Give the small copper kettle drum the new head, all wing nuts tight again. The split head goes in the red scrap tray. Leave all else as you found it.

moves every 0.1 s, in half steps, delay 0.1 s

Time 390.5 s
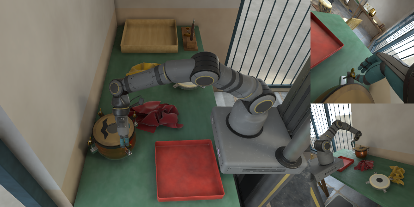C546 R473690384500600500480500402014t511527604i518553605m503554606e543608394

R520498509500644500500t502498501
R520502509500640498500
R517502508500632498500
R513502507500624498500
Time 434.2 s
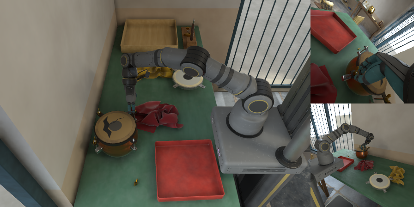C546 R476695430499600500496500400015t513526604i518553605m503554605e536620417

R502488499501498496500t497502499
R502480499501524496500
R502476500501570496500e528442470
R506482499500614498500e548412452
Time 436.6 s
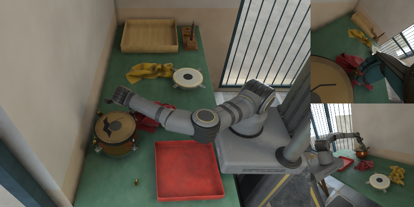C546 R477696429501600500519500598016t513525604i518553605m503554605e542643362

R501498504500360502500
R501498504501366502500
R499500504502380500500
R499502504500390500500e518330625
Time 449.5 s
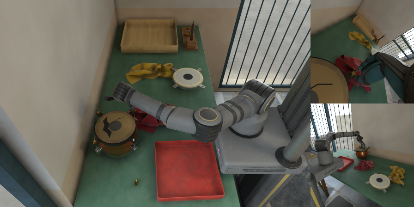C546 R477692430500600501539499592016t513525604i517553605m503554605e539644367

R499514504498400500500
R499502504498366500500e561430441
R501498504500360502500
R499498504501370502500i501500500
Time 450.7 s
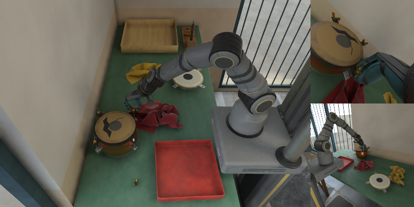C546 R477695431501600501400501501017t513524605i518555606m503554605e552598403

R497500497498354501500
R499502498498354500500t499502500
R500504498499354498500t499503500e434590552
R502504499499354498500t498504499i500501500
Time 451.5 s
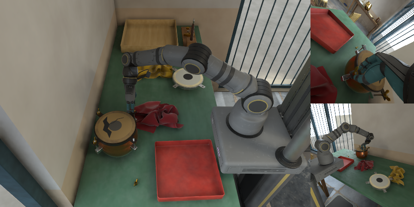C546 R475693430499600500494500400016t514525605i518554605m503554605e537619418

R506480499500610498500e549412458
R512488501499636498500t499500500e564402447
R518496500499642498500t501498500e572408441
R523500499500642500500t502498500e577418442
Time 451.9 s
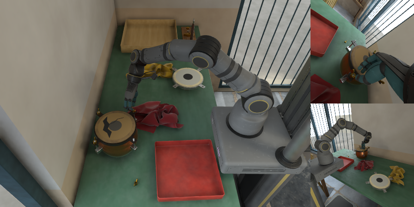C546 R476690430500600500445500417014t511527604i518554605m503554605e544607413

R523502499500642498500
R518502500500640498500
R515502499500632498500
R510504500502618499500
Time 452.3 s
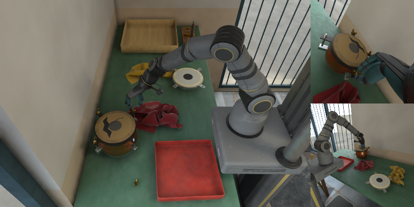C546 R480690430500600499401500489016t512525604i518554605m503554605e557595403

R504504501502604499500
R498500501502600499500
R492494500504602499500
R490490498506606499500
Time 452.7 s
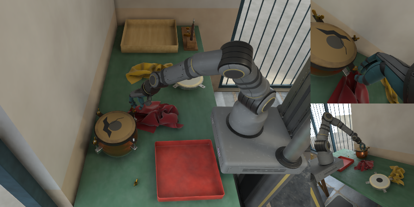C546 R482692430501600497421503561016t513525604i518554605m503554605e555605372

R486492497506616499500
R485496501504628499500e451674447
R483500502502640499500e432642511
R483502504502642499500e419598563
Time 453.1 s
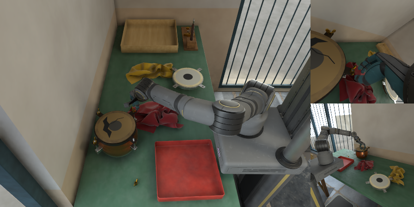C546 R479690429500600498471502596016t513525604i518554605m503554605e550629358

R489514504503610497500e432562572
R495532503503562497500
R500534502
hold
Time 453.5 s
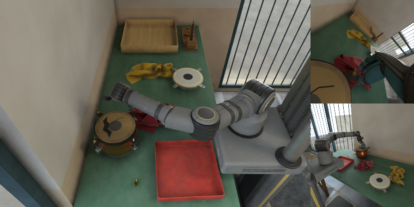C546 R477692430500600500539500592016t513525604i518554605m503554605e539643367

hold
hold
R500500502498452501500
R499500504498402501500
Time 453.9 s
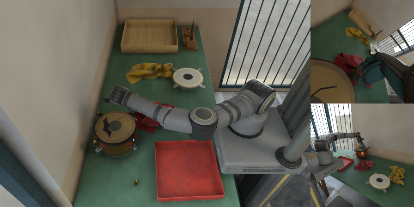C546 R477695430500600500541500591016t513525604i518554605m503554605e538644368

R499500504500366502500e565428435
R501498504502360500500
R499500504502368500500e541366516
R499502504502378500500
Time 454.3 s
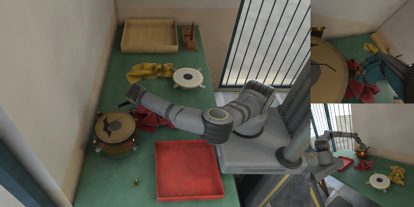C546 R477695430500600499475501597016t513525604i518554605m503554605e547634359

R501504504500390500500i500498500
R500502502500398500500
R498496501500402502500t500500501e527382698
R496490501501396502500
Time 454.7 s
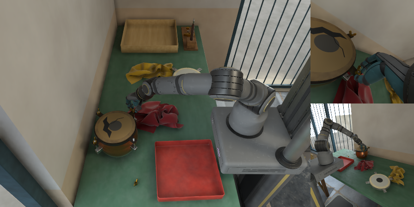C546 R477697430502600499415502552016t513525604i518555606m503554605e552600388

R494488501501380504500
R492490500499364504500i500497500
R492496498497356503500t499501499i500497499
R498500500498378500500
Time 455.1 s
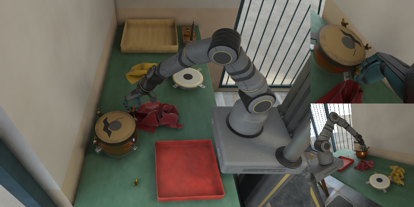C546 R476695431500600500400500493017t513524605i518554606m503554605e553597404

R502502500498424500500
R504502501498488500500t498503499
R502504500498558500500t498503499e519480472
R503506497499608498500
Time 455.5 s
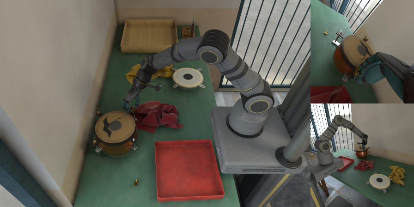C546 R476695430499600500417499444017t514524605i518552605m503554605e548602411

R503510495500630498500t498503499i500501500
R505510495500618498500
R503508497500586500500t500502500
R500504500500552500500
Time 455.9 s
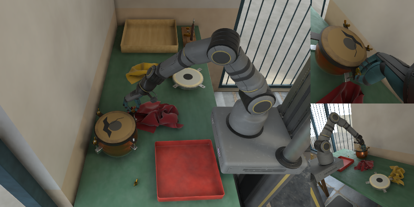C546 R476696430500600499401500515014t511526604i518553605m503554605e554597400

Rt501499501
hold
R498500500
hold
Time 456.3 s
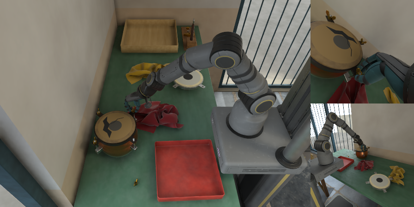C546 R476697430500600499405500531015t512526605i518553605m503554605e553597398

hold
hold
Rt501503500i500499501m500497500
Rt501506500i500497501m500495500
Ri500496500m500495500
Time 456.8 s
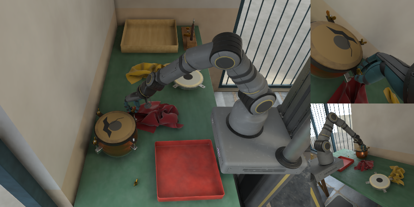C546 R476697429500600499405500531015t512526605i518553605m503553605e553597398

Rt500501500i500493500m500494500
Ri500493500m500496500
Rm500499499
Rt500505499i500498499m500498499
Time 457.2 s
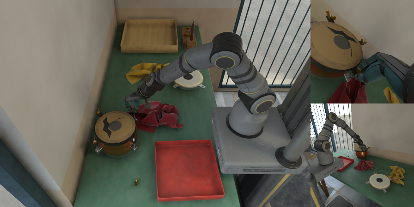C546 R476697429500600499405500530008t513527605i518547606m503548606e553597398

Rt501510497i500497498m500497498
R501500502500498500500t501511497i500496498m500495499
R500502500500472500500m501495498
R498500500500442500500i499495498e495500540
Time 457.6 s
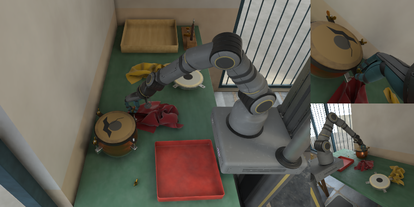C546 R476697429500600500404500530005t513529605i518546606m503548606e554597399

R498500500500416500500
R499500498500408500500t499510497i499494498
R500500498500406500500t498510497i500495498
R502500499500408500500t498511497
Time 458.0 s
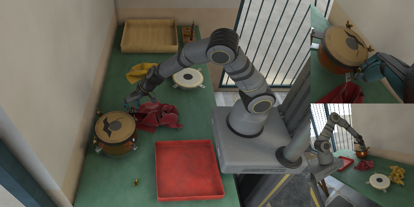C546 R476697429500600500402500482005t515529605i517546605m504547605e551599406

R502498499500416500500t498512496i500494498
R502496500498428500500t499513495
R502494500498442500500m500496498
R500492500498456500500t499513496i499496498m500495498
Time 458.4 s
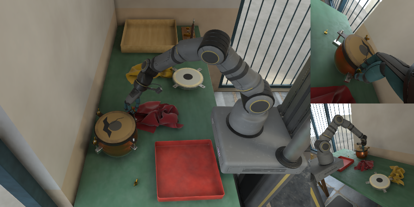C546 R477696429500600500422500437005t514529605i518544605m504548606e546604412

R500486500500472500500
R500480500500484500500
R498470500
R498464500
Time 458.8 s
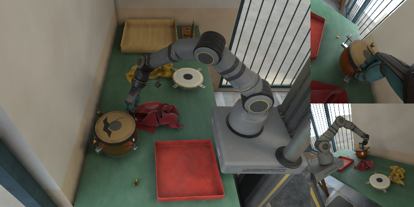C546 R477694429500600500434500425004t513530605i517545605m503548606e546605413

R500470500t499508497i500497499m500495498
R500484500
hold
hold
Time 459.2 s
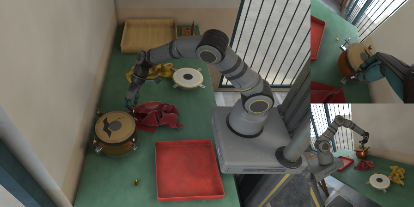C546 R477689429500600500435500424005t513530605i518545605m503548606e547603413

hold
R504494526500504500500
R510488554500510500500
R517478594500516500500e502506525
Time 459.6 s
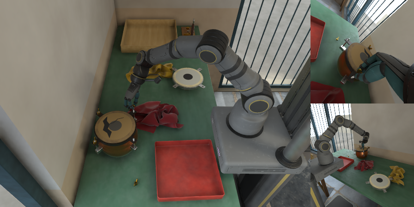C546 R477689431500600500434500425005t513530604i518545605m503548606e547603414

R521472620500520500500
R524476641500524500500
R527490648500526500500
R526520642500528500500
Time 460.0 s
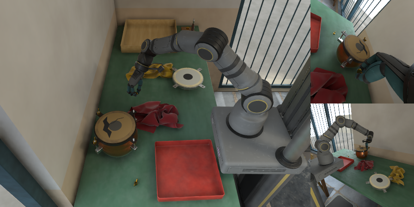C546 R481685452500600500425500434005t513530604i518545605m503548606e547606422

R523554627500528500500t499510497i500496499m501494497
R519592603500528500500t499511497
R515618586500526500500t499512496i500495498m501493496e481576555
R513632575502526500500m500493497e482584551
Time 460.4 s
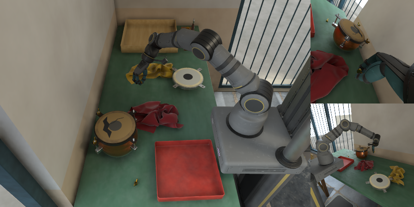C546 R485695474500600499415500448005t513530605i518545605m504549606e545617433

R512634571502526500500e486592550
R512626562502524500500
R508612551502520500500
R504590534
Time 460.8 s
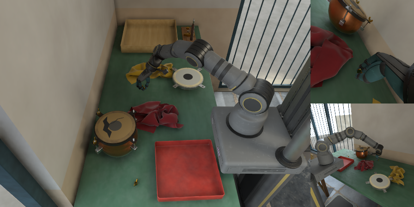C546 R487716485501600499409500460004t512530604i518545605m503549606e543630440

R502572517501508502500
R501554504
R500540500
R498522500
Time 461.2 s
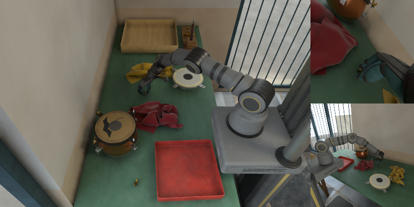C546 R487730489500600499406500465004t512530604i518545605m503549606e544641445

R498510500
hold
R500502500
hold
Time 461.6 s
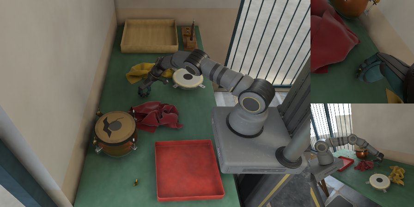C546 R487733489500600500406500465004t512530604i518545605m503548606e544643445

Rt500509498i499497499m501495498
Rt500503499i500499499m500498499
Rt500499500i500501500m500501500
Ri500501500
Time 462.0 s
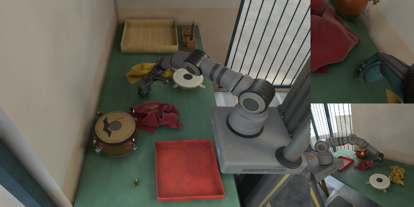C546 R487733489499600500406499465006t513529605i518546605m503549606e544643445

Rt500498500i500502500m500502500
Rt500498500i500503500m500503500
Rt500494500i500508500m500507500
Rt500492500i500508501m500508500
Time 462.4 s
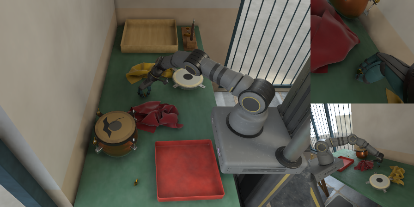C546 R487733489500600500406500465009t513528605i518548605m503551606e544643445

Rt500492500m500507500
Rt500493499i500503500
Rt500495500
R500500500t500499500i500502500
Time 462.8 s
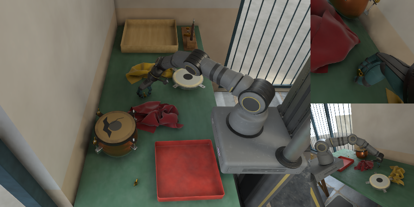C546 R487733489500600500406500465024t512519604i518555605m503558605e544643445

R500496500t500503500
R500488500t500501500
R498476500t501505499i500497499m500498499
R498462500t501508499i499494499m500496499
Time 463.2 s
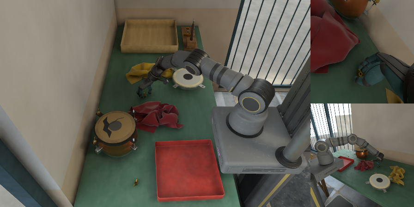C546 R487732489500600500406500465024t513521604i518556605m503558605e544642445

R500450500t500501500i499500500m500498500
R500436500t500500501i500501500
R500426498i500504501
R499408498e499444477
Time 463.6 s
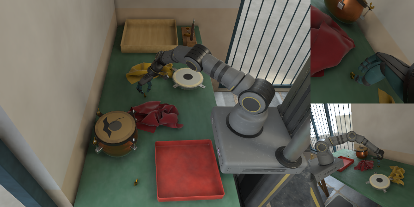C546 R487723489499600500406500465019t513524604i517554605m503556605e544636444

R500398500
R500404500
R500426500
R500458500
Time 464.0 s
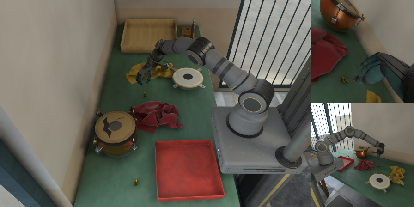C546 R487706489499600500406499466020t513523605i517556606m503556605e545626440

hold
R500496500
hold
hold
B503503500
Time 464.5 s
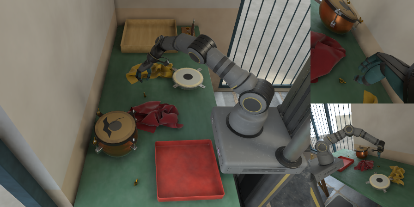C546 R487702489500600500406500465020t513523605i517556606m503556605e545623439

B512512500
B523524500
B533533499
B537537499
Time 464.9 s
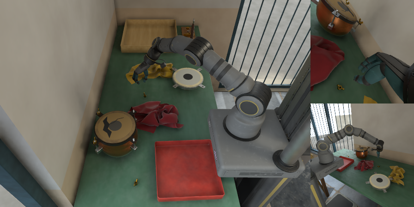C546 R481703484499600500406499465020t513523605i517556606m503556605e541623435

B536536499
B528529500
B517518500
hold
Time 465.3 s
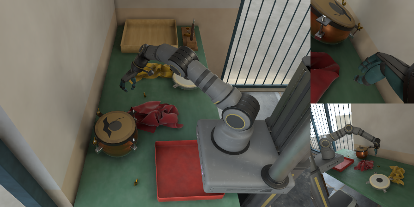C546 R467703469500600500406500465020t513523605i517556606m503556605e526623420

hold
hold
hold
hold
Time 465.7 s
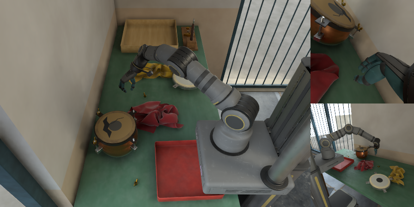C546 R467703470500600500406500466020t513523605i517556606m503556605e525623420

R494484482t500502500i500498500m500498500
R486466462502498500500t500505499i500496499
R475438430502496500500t500503500i500497500
R468420408502494500500i500498500
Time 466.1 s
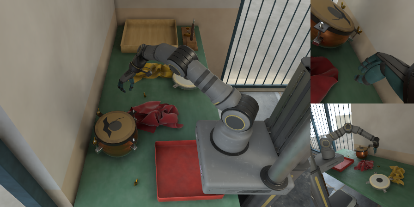C546 R465698464499600501406500465015t513526604i517553605m503554605e525618415

R464408393502494500500t500505499i500497499m500498499
R461408386504494501500t499500500i500499500m500499500
R457422377504494501500t500504499i500497499m500498500
R453440368502492500500t500498501i500501501
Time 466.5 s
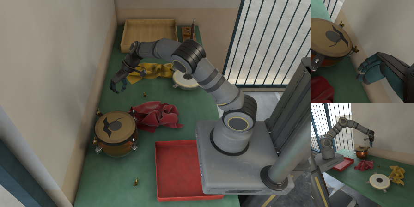C546 R459682445498600503408500462011t513528604i517551605m503553605e529604401

R451466359502492500500t500501500i500499500e513466427
R450484357502492500500t500498500i500501500
R450496355502494500500t500499500
R450498357502494500500
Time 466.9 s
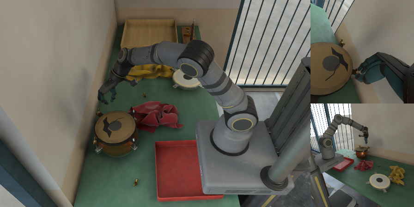C546 R451678423498600505409500458011t513528604i517551605m503552605e531600392

R450498355503494503500
R451504359503494503500
R460526384503494503500
R471550415502494500500
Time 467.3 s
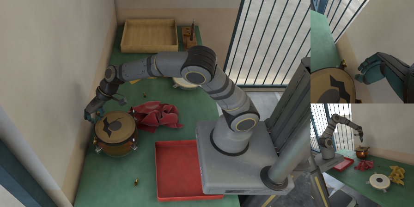C546 R441679395497600507411500454012t513527604i517551605m503552605e531599381

R483560451
R491554475500496500500e478522491
R496534493
hold
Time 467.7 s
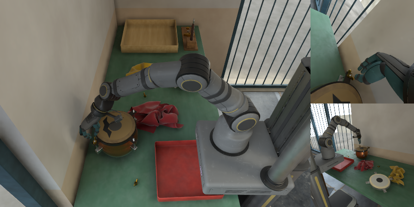C546 R439688388497600507412501452012t513527604i517551605m503552605e527603378

R500502502500500502500
hold
hold
hold
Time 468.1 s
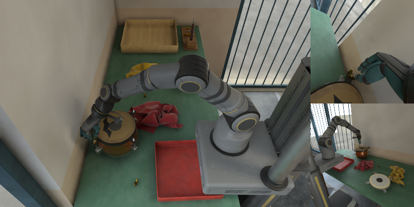C546 R439689388496600507412500452012t513527604i517551605m503552605e527603379

R500516502
R501530504
R501538506
R501530504502496500500
R500518502503476503500
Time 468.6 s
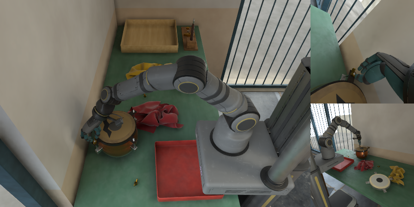C546 R439693389496600507412500452012t513527604i517551605m503552605e525604379

R500508500507452506500
R500502500509436506500
R500500500507434506500
R500500500507440506500
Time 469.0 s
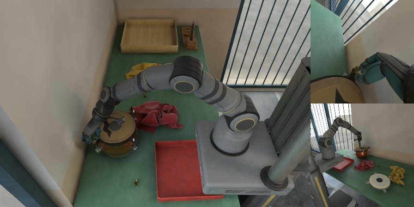C546 R439695389491599510429500429012t513527604i517551605m503552605e522608384

R500500500504446507500
R500500500503450507500
R502500500503454507500t498501500i501500500
R502500500503454507500
